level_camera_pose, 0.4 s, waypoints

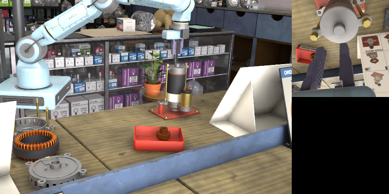R 148 252 1503, 0 100 0, 87 0 50, 24. Base. Camera 527, 1 29 96, 100 -3 0
R537563626500600500587500550024 B500500500

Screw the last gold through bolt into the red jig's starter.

R534563624500600500526500596024
